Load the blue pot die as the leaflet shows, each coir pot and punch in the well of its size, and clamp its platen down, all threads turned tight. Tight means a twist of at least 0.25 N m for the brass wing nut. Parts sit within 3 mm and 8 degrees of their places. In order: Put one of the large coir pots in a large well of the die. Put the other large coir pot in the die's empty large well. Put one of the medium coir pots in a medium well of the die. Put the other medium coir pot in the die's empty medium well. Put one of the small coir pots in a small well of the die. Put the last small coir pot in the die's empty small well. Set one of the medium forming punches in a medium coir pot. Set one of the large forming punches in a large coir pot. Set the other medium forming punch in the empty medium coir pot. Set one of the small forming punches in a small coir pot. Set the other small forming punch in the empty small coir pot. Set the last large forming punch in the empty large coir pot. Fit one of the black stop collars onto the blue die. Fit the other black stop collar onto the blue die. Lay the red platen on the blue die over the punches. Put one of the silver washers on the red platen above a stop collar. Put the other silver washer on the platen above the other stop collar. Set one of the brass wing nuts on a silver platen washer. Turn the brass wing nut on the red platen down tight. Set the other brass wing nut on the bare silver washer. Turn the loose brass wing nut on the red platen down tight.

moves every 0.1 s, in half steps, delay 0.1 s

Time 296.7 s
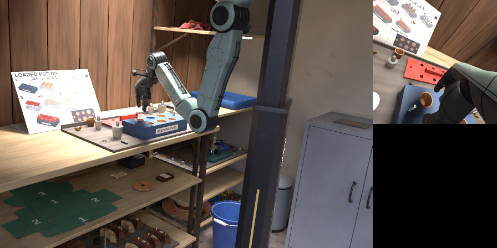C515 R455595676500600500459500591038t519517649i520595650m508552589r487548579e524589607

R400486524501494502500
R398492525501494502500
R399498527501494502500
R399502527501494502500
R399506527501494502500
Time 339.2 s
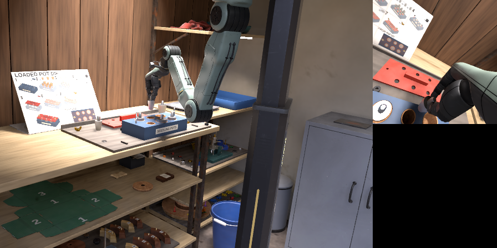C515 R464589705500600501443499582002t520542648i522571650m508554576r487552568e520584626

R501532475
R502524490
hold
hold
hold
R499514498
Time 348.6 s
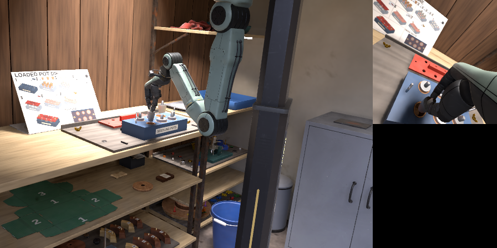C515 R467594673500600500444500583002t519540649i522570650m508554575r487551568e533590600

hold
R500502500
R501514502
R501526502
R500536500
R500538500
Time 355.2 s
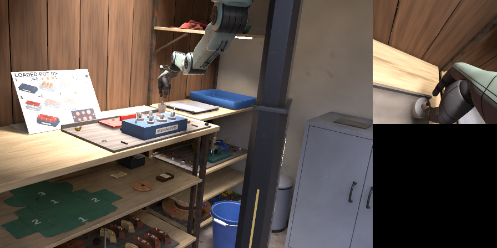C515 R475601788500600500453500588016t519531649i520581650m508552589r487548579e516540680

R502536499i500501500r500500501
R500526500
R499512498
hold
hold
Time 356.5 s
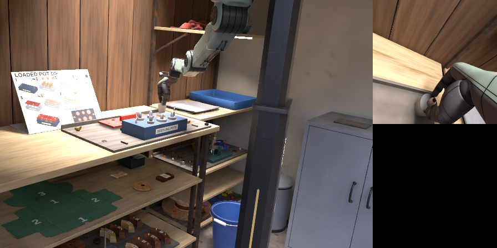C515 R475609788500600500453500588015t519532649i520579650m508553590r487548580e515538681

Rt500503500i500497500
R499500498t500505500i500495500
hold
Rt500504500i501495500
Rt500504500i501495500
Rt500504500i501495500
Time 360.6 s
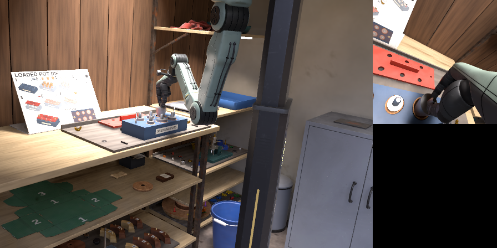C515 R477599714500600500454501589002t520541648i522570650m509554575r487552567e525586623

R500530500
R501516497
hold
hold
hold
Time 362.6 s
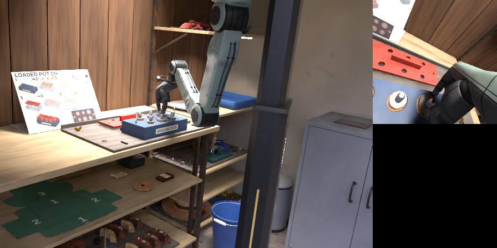C515 R477605714500600500455500589019t519529649i520583650m508552585r487548579e527587620

R520458508m500500503
R540456518500498500500
R563466531m500500502
R581478539
R588488540
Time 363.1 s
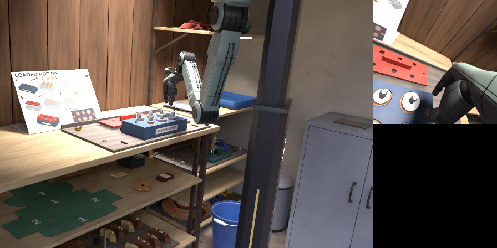C515 R488595719500600500454500589019t519529649i520583650m508552589r487548580e527585626

R589492542
R591496541500498500500
R591498541
R591504541
R589510542499498498500
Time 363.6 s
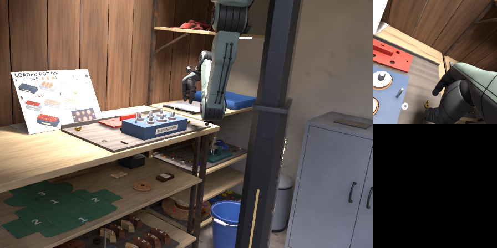C515 R513593731499600500453500588019t519529649i520583650m508552589r487548579e535583634

R586518541
R583528539
R573542532502500499500
R559550528
R539556518
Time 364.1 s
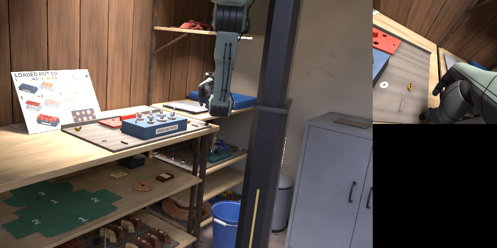C515 R536601741500600499452500588019t519529649i520583650m508552589r487548580e544580640

R521556510502500499500
R508548503
R503536501
R500518500
R499506498
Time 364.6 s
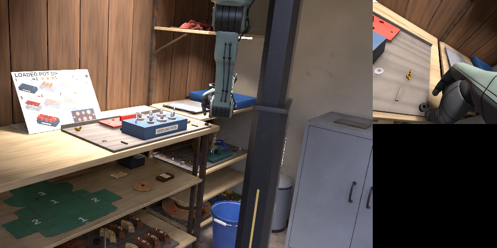C515 R540613744500600500451500587019t519529649i520583650m508552589r487548580e546581639

hold
hold
R499514498t500501500i500499500
R500530500
R500538500t500501500
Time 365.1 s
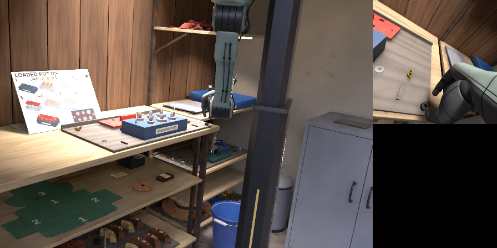C515 R540615744500600500452500588019t519529649i520582650m508552589r487548580e545581638

R500538500
R499534498
R501524497
R500512500
hold
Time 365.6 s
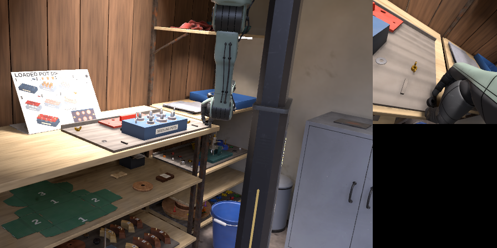C515 R540625744500600500452500587018t519530649i520582650m508552589r487548580e545582636

hold
Rt500502500i500497500
Rt500505500i500494500
Ri500494500
Rt500505500i501493500
Rt500504500i501493500
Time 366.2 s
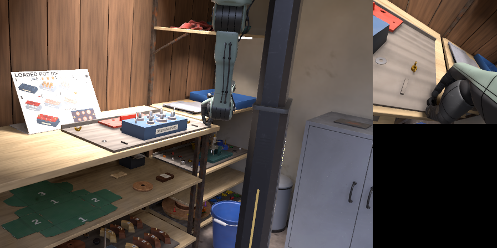C515 R540625744500600500452500588011t520535649i520577651m508552589r487548580e545582636

Rt500504500i501493499
Rt500501500i501496499
Rt500505499i501494498m500500499r500501499
Rt500508497i501491497m500500496r500500496
hold
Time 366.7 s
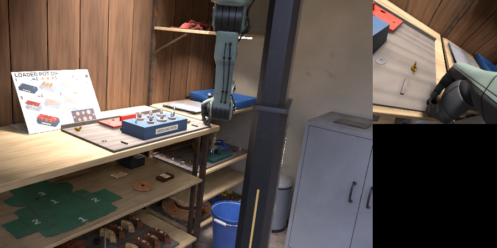C515 R540625744500600500452500588007t520537649i521573650m508553589r487549579e545582636

Rt501509498i501491498m500500496r500500496
Rm500500496r500500497
Rt501508499m500500496r500500497
R502498499t501508498m500500496r500501497
R500488500m500500496r500501497
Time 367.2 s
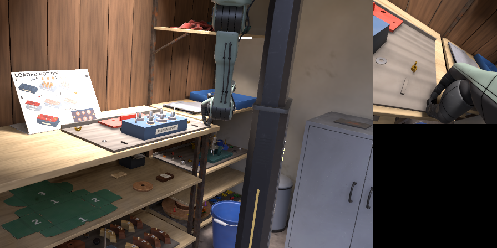C515 R540625744500600500452500587006t520537649i521572651m508553582r487548573e545582636

R500474500
R499456498m500500497r500501497
R497440499
R492426497m500501498r500501498
R488414495r499502499
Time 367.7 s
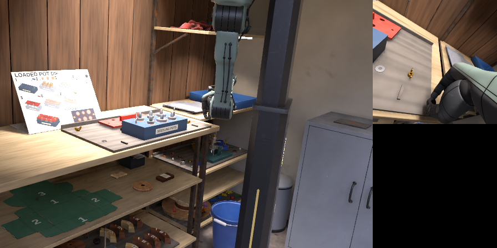C515 R540616743500600500452500588006t520537649i521572651m508553577r487550569e545581637

R478410489
R464412482
R449422475
R436436468498502501500
R424456460
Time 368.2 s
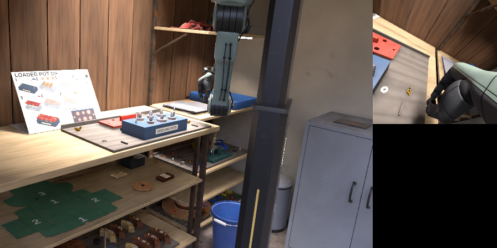C515 R530591738500600501452499588007t520537649i521572651m508554576r486552568e543579641

R417474457
R414488454
R414498454500502500500
R417508457
R425514462
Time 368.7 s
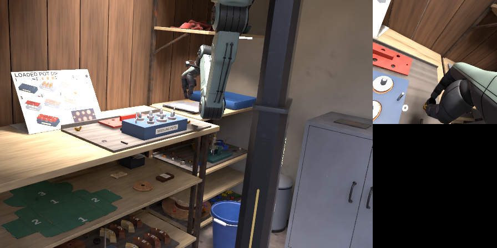C515 R509586728500600501453500588007t520537649i521572651m508554576r486552568e534582636

R439520468
R454526476
R472530485
R487530493
R496520497
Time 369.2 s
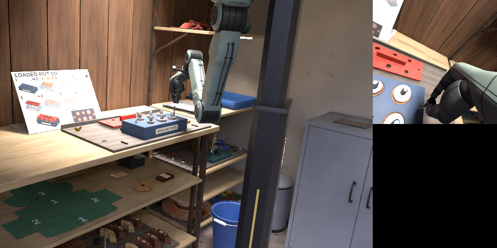C515 R494593720500600500454500589007t520537649i521572651m508554576r486552568e530585628

hold
hold
hold
R500504500
R500508500502500499500
R500510500
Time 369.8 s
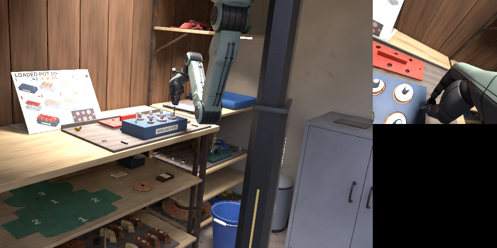C515 R494595720500600500453500588007t520537649i521572651m508554576r486552568e530586626

R499508498
R499508498
R500508500
R500506500
hold
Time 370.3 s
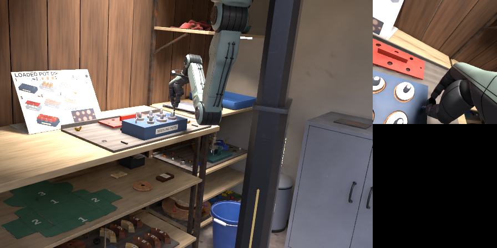C515 R494598720500600501453499588007t520537649i521572651m508554576r486552568e530586624

hold
hold
R500514500
R500530500
R499540498
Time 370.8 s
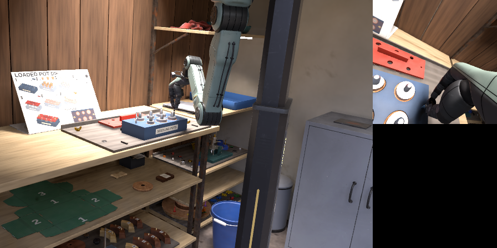C515 R494600720500600501453499588007t520537649i521572651m508554576r486552568e531586623

R499540498
R500534500
R500526500
R502514499
hold
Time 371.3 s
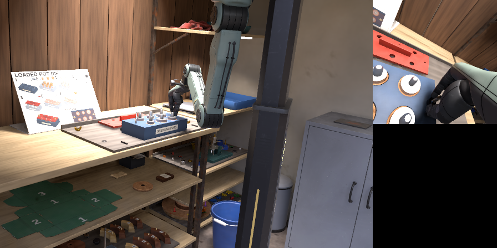C515 R494609720500600501453499588007t520537649i521572651m508554576r486552568e532588619

R499500498
hold
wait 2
Rt500504499i501496499
Rt499500500i500499500
Rt500499500i500501500
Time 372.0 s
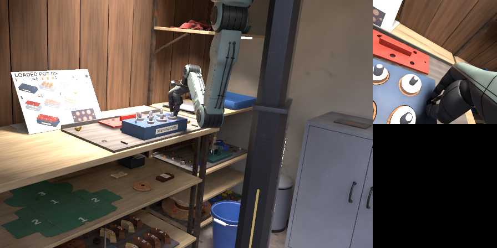C515 R494609720500600501453499588007t520537649i521572651m508554576r486552568e532588619

hold
Rt501499500i500501500
Ri500501500
Rt500495500i499505500m500500501r500500501
Rt500493500i499509499m500501504r500498505
